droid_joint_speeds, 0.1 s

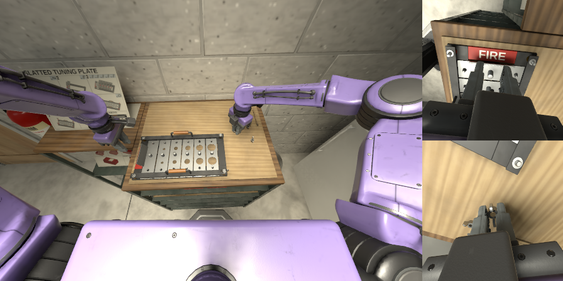R joints 113 28 53 95 -49 -76 -50, 518 -124 84, 0 -1 -100, 80 60 -1, 15. L joints 159 13 -14 122 -1 -41 90, 409 353 131, -1 0 -100, 100 -4 -1, 28. Torso joints 787. Base. Head 0 58. Camera 119 0 629, 53 0 -85, 0 -100 0

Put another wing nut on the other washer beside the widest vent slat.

[0.04, -0.51, 0.00, -0.29, 0.30, 0.05, 0.58, 0.91, 0.00, -0.01, 0.01, 0.01, 0.00, 0.00, 0.01, 0.70, 0.000, 0.000, 0.000, 0.00, 0.00, 0.00]
